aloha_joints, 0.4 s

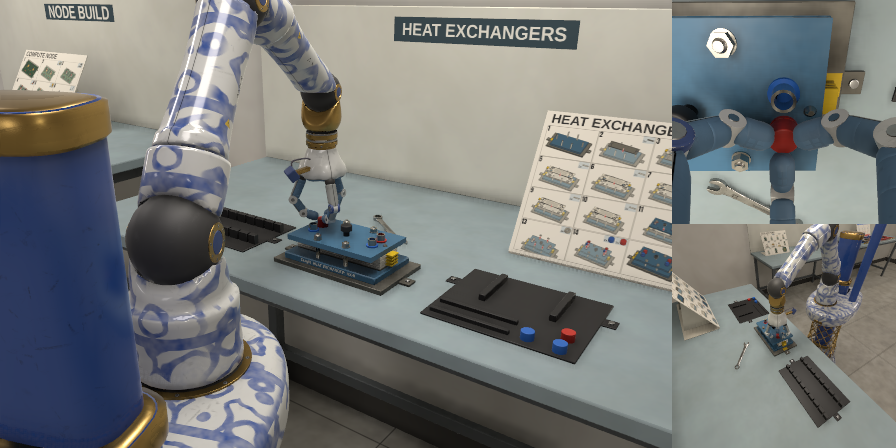R joints -2 33 -9 94 6 54 -47, 552 -40 74, 0 0 -100, 79 61 0, 16, tips 0 -16 131, 14 8 131, -14 7 131. Torso joints 503. Base. Camera -546 -354 496, 91 24 -35, 25 -97 -1
[-0.039, 0.571, -0.164, 1.641, 0.109, 0.937, -0.821, 0.11, 0.000, -0.016, 0.131, 0.014, 0.008, 0.131, -0.014, 0.007, 0.131, 0.503, 0.000, 0.000, 0.000]

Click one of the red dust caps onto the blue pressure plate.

[-0.040, 0.556, -0.165, 1.629, 0.105, 0.964, -0.817, 0.17, 0.000, -0.021, 0.132, 0.018, 0.010, 0.132, -0.018, 0.009, 0.132, 0.503, 0.000, 0.000, 0.000]
